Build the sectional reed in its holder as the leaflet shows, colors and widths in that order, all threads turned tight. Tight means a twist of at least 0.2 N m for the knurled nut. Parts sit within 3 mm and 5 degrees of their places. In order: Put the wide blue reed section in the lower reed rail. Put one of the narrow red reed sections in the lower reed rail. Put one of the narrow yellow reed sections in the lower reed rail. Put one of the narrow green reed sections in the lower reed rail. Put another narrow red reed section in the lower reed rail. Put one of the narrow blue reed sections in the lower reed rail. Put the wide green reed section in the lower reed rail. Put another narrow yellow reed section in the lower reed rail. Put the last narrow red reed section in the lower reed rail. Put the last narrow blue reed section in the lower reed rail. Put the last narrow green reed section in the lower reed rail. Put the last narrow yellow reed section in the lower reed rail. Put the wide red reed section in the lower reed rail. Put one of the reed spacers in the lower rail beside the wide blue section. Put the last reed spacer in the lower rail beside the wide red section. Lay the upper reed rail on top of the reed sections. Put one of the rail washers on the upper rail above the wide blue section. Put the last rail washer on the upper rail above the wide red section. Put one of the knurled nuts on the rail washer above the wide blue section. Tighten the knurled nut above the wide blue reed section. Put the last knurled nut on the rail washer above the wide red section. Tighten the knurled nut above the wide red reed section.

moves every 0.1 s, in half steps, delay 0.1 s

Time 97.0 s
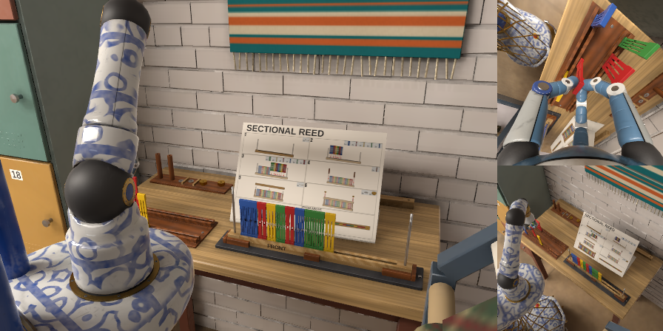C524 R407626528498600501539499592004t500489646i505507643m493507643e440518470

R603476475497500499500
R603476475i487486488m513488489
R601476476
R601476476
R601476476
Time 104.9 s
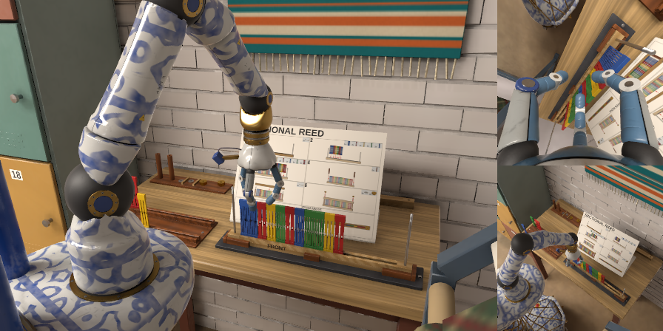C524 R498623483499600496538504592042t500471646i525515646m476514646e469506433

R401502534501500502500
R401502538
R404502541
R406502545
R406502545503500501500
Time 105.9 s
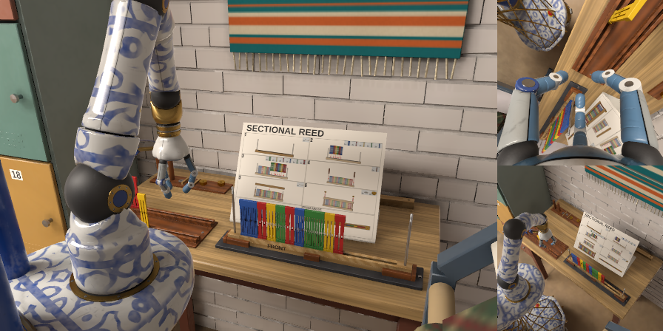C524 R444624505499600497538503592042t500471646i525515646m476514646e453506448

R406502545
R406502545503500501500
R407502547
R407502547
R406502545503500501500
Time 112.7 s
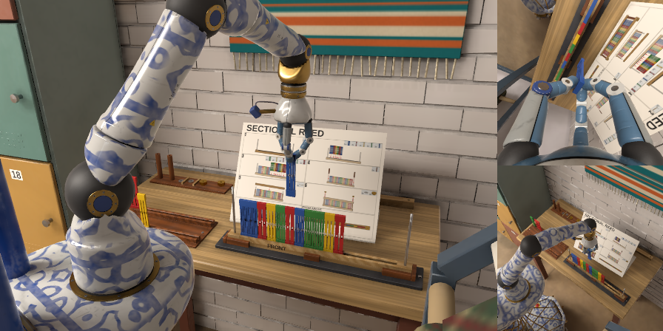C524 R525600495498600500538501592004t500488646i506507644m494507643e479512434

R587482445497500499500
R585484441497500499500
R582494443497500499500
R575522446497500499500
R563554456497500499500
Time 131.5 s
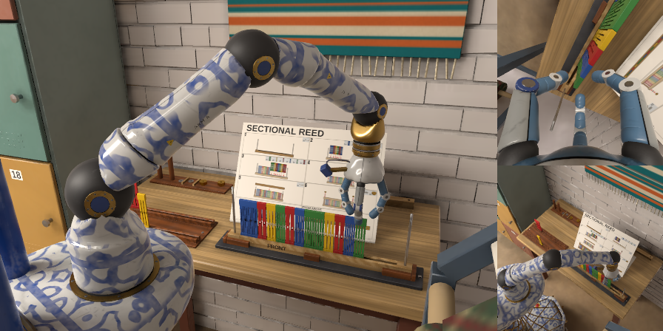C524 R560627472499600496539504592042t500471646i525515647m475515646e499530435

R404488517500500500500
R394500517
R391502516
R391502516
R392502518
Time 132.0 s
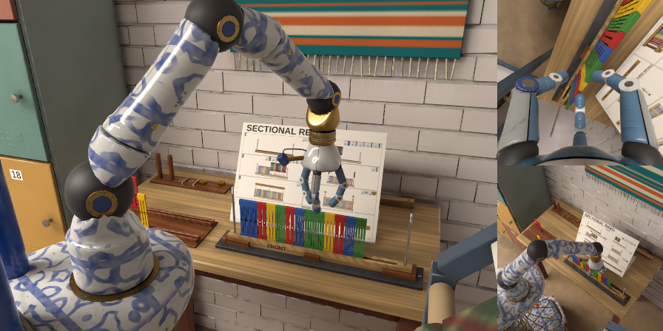C524 R535622476500600496539504592042t500471646i525514647m475515646e484515434

R392502518
R394502517
R393502520
R394502524
R395502526
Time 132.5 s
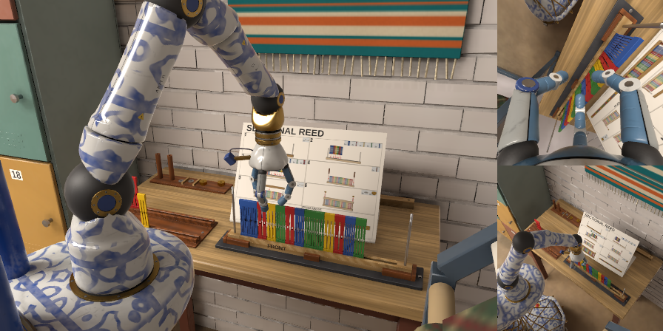C524 R505623481500600496539504592042t500471646i525514647m475515646e469506435

R395504530
R397504534501498502500
R398502537
R399502539501500502500
R401504543503500501500
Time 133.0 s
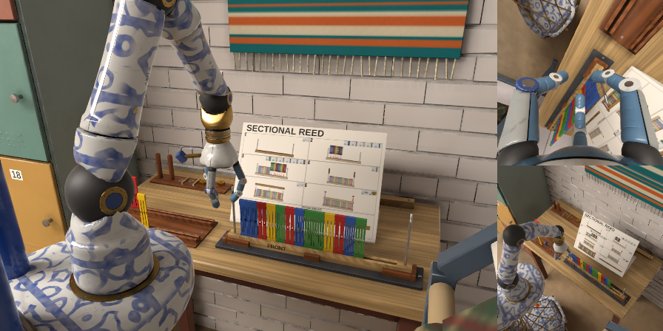C524 R476624490500600496538504592042t500471646i525514647m475515646e457503439

R402504546e485504524
R404504550503500501500
R408504553503500503500
R406502554503500503500
R406504554
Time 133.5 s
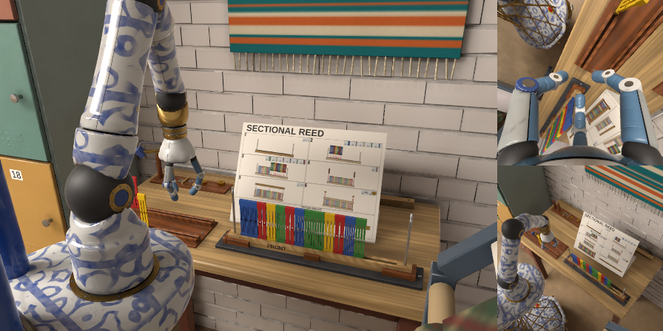C524 R448625503500600498538502592042t500471646i525514647m475515646e451505447

R408504555503500501500
R412504553504500500500
R422504546
R448510530
R475518513
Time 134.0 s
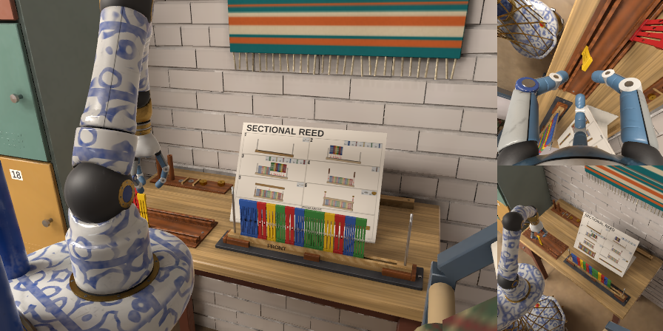C524 R424626518499600500539500592042t500471646i525514647m475515646e444510460

R493512503
hold
hold
R500500500501500502500
hold
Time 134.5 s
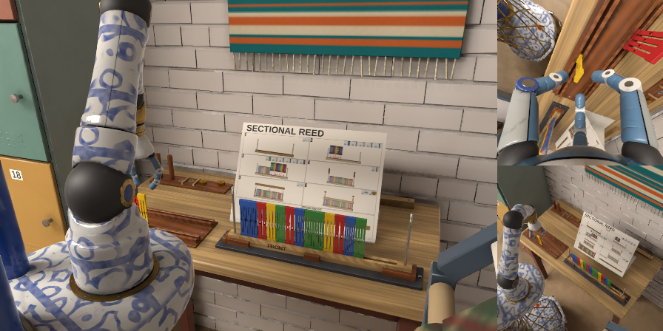C524 R420629519499600500539500592042t500471646i525514647m475515646e443512462

R500504500t500505500i496498500m504498500
R501510502
R501518502i496498500m504498500
R501526502t500505500i496497500m504498500
R500526500i496497500m504498500
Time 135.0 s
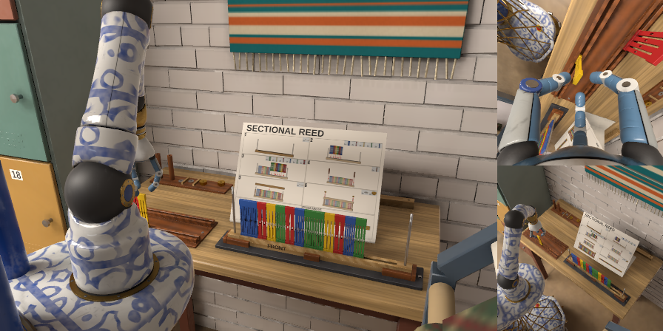C524 R420631520498600500539500592034t500476646i522513647m478513646e443513464

R500520500t500505500i496497500m504498500
R501514497t500505500i496498500m504497500
Rt500505500i496498500m504497500
R500500500t500505500i496498500m504497500
Rt500505500i496498500m504498500
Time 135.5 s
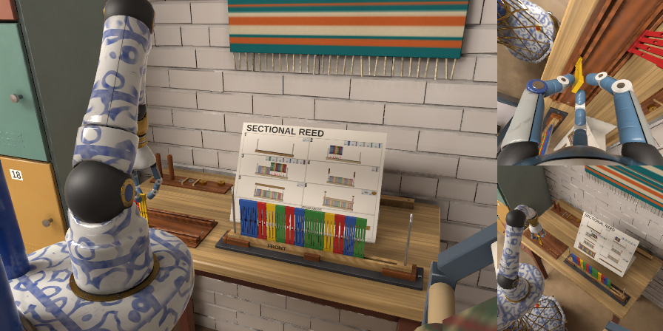C524 R420636520498600500539500592020t500483646i516509647m484509646e443515467

Rt500505500i495497500m504498500
Rt500501500i495497500m504498500
Rt500504498i495497497m505497497
Rt500511494i487492491m513492492
Rt500518489i480488485m519487486
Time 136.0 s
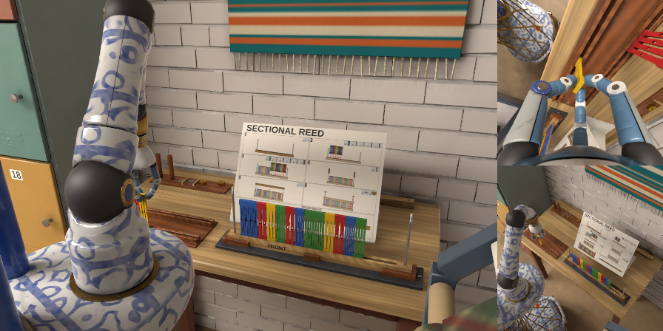C524 R420636520498600500539500592012t500486647i511507647m488508647e443515467

Rt500519489i482487486m518487487
Rt500519489i486487489m515487489
Rm514487489
Ri487486489m513486489
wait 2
R500486500i488485490m513486489
R505470498
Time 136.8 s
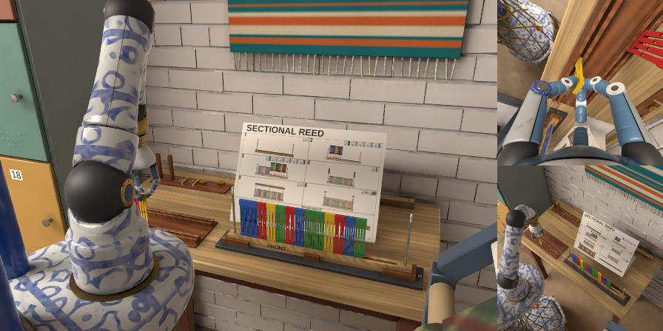C524 R420636520498600500539500592004t500488646i506506644m494506644e443515467

R528462485m512485489
R556462468
R577466456501500502500i489485490
R585472450t500518490i484488487m517488487
R591474448
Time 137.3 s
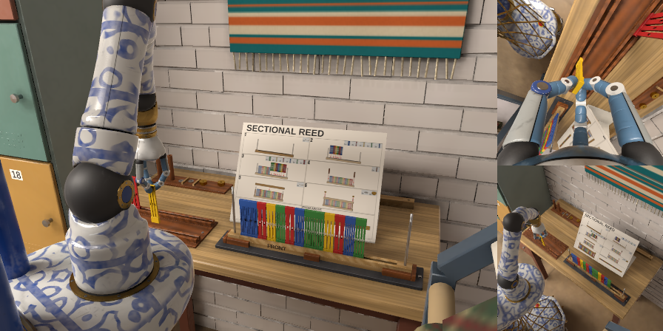C524 R431627514498600501539500592004t500488646i506506644m493506644e447508456

R592476447
R592476447
R591474448
R591474448
R591476450
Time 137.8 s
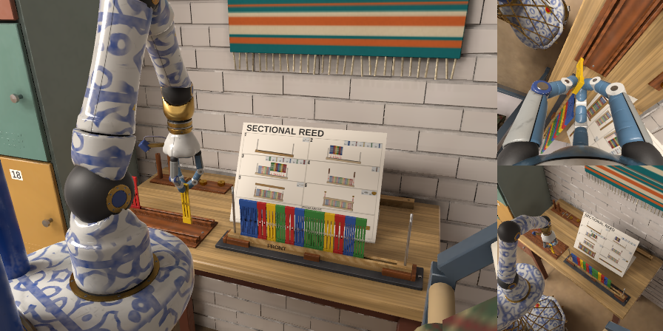C524 R457620499498600502539499592003t500488646i506506644m494506644e451502439

R594476451
R595474453
R597474456
R596476459497500499500
R597476463
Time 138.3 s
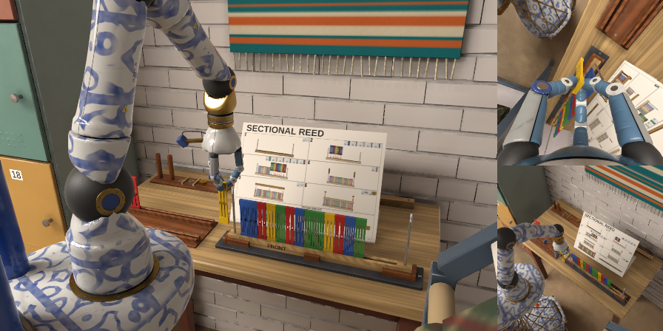C524 R483613486498600502538499592003t500488646i506506644m494506644e453500430

R599476466
R600476470
R602474473497500499500
R603474475e551518497
R602476478
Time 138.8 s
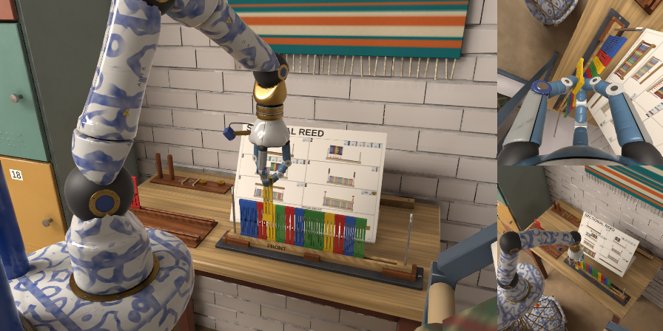C524 R511606477497600500538501592003t500488646i505506644m494506644e462502428

R604476482
R603476486497500497500
R604478488
R605478490
R605478490497500499500
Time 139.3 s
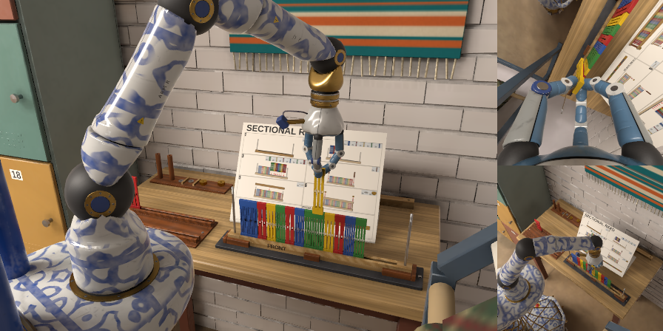C524 R539599472498600498538503592003t500488646i505506644m494506644e478510429

R603486490
R597514491
R585544490
R557576494498502496500
R524596500
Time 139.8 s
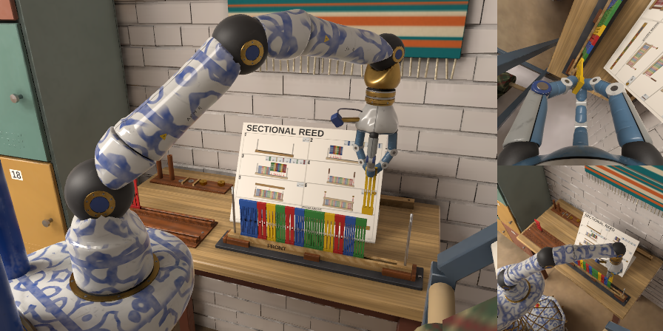C524 R567600469497600497538504592003t500488646i505506644m494506644e497527433

R506600504
R501594502i485487488m515487488
R500570500
R498540501
R498518501
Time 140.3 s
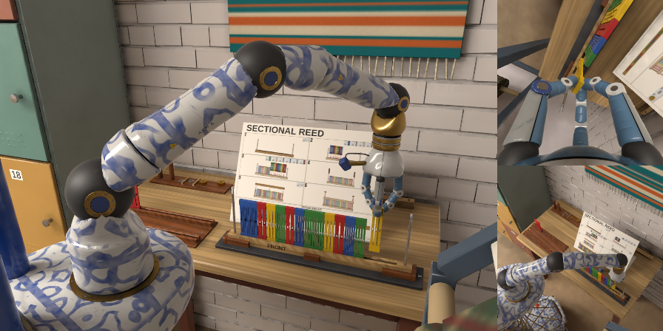C524 R570624468498600496539505592003t500488646i505506644m494506644e503536435

R498506501
hold
hold
hold
hold
R497504503500498500500
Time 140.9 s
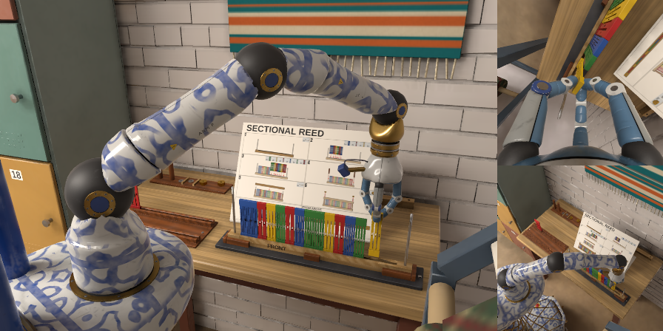C524 R570627468499600496539504592003t500488646i505506644m494506644e503537435

R494510505501496502500
R492514506
R495516502
R496516502
R496514502t500519489i486486487
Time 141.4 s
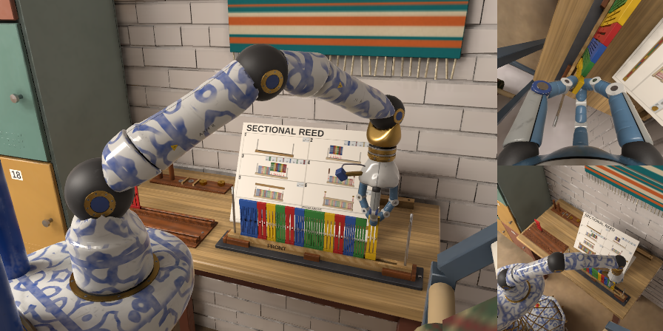C524 R569630469498600496537504593003t500488646i505506644m494506644e504538436

R496512502
R498510501
R498506501
hold
hold
